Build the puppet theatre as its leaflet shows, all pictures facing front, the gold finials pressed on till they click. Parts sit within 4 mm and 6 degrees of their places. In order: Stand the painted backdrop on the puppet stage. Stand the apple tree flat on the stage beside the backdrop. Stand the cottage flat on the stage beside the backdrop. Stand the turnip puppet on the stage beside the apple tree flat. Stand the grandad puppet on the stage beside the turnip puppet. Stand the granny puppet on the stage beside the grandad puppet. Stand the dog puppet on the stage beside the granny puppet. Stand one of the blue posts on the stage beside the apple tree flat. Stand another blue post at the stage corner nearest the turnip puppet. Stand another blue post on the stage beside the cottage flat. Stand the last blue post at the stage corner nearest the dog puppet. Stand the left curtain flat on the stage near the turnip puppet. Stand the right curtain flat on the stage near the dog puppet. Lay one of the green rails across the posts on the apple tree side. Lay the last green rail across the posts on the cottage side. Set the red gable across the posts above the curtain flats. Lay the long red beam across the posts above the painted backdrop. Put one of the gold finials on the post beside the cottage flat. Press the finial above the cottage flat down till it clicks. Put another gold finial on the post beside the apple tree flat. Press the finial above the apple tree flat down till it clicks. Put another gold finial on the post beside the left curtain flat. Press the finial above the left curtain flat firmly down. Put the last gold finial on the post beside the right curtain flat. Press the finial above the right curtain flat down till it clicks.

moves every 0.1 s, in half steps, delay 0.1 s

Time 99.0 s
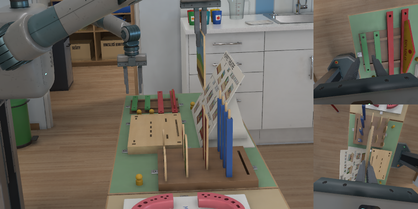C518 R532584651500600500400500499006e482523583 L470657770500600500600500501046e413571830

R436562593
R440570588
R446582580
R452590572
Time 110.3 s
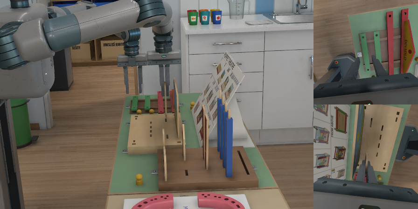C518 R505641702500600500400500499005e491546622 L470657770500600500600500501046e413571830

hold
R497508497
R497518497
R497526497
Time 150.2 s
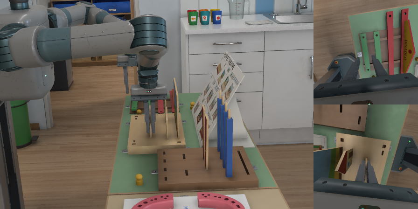C518 R490662662500600500400500499012e492559584 L470657770500600500600500501046e413572830

hold
hold
hold
R499472499
R499444499
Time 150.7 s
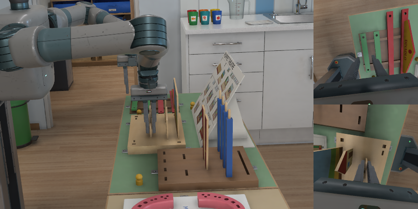C518 R490662662500600500400500499012e492559585 L470657770500600500600500501046e413572830

R499420499
R499410496e488440487
R506398492e484434482
R515388486500500500504e478430477
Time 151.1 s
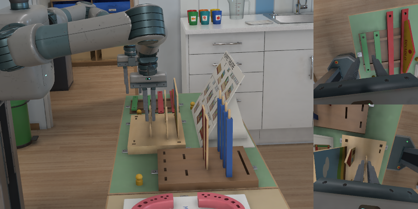C518 R490649662500600500400500499012e491552583 L470656770500600500600500501046e412572830

R531386477e476438468
R546390468500500500503e473446462
R562402458e475460458
R573416449501500501505e476472460
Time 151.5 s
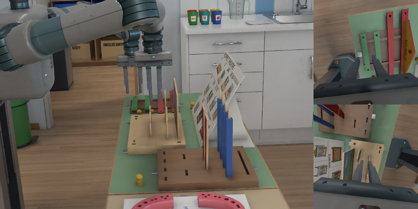C518 R498627657500600500400500499019e485538575 L470657770500600500600500501046e413572830

R584428444
R591440440500502500504
R596452435
R599460433499500499504
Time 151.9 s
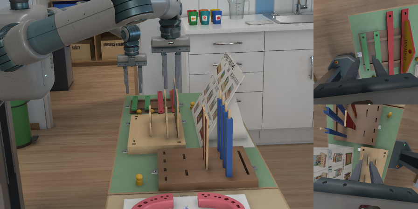C518 R514615646500600501400500500028e482536568 L470656770500600500600500501046e412572830

R600466431
R601468433499500499505
R601472433e507508507
R601480433499500499503e511510515
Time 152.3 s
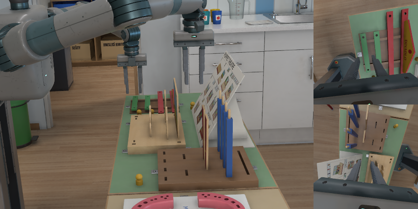C518 R533610635499600501400499500037e482537566 L470656770500600500600500501046e412572830

R593502438e514520517
R581528446e518532519
R552560465
R525584482
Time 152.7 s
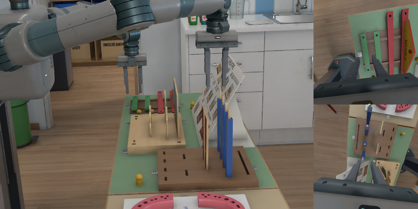C518 R548613625499600501400499499040e484542569 L470657770500600500600500501046e412572830

R503600494
R499598499
R497582500
R499562499
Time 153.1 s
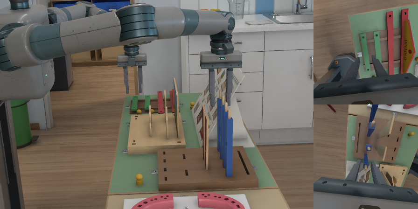C518 R549630625499600500400499499040e486551568 L470657770500600500600500501046e412572830

R496536498
hold
hold
R499500499
